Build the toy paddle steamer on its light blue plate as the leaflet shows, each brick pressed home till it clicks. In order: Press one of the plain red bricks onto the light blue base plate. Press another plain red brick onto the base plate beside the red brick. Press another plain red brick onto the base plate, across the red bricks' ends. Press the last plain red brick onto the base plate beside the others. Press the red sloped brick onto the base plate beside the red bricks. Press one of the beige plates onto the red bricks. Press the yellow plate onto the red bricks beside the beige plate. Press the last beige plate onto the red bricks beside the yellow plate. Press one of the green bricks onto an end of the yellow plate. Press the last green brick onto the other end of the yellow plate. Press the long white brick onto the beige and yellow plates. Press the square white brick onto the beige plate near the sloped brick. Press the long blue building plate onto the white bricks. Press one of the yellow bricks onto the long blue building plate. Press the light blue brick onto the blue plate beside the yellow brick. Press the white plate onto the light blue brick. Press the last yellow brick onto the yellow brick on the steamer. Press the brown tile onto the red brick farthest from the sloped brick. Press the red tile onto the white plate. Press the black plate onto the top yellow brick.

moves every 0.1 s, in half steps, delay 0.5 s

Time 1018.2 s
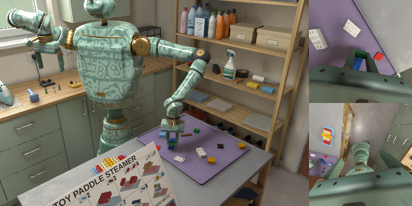C528 R377604536500600500406500535110e326553587 L517697517500600500401500513031e556601560

L374498469500464500500
L372496469498466500500
L376496469498468500500
L382498471500470500500
L398506475500472500500
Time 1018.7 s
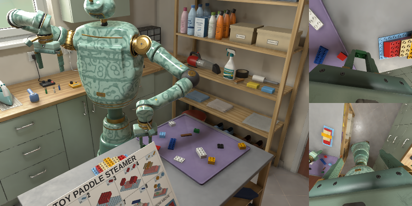C528 R377604536500600500406500535110e326553587 L481697508500600500402500478031e536627545

L426514483498478502500
L458518490498486502500
L484512496
L498506500
hold
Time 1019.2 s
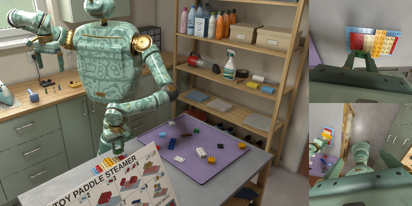C528 R377604536500600500406500535110e326553587 L452697500501600501412501453031e514635534

hold
hold
hold
hold
L502500502
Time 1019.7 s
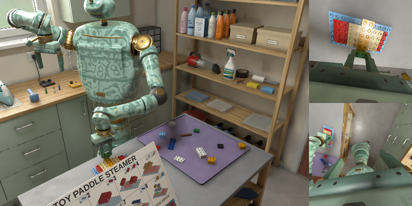C528 R377604536500600500406500535110e326553587 L441700497500600500418500443031e503638532

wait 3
L500502498500498500500
L498504498
hold
L500502500498500500500
hold
hold
